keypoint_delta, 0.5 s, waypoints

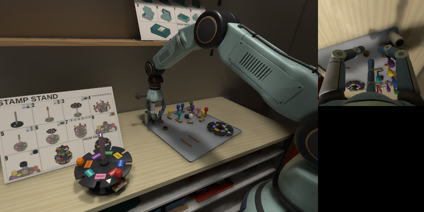R -12 400 769, 1 100 0, 19 0 98, 36, tips 0 -25 146, 22 13 146, -23 13 147. Base. Camera 493, 1 41 91, 100 -3 0

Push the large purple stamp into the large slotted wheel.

R535494589512500504488501497t500500500i500500500m500500500 B500500500
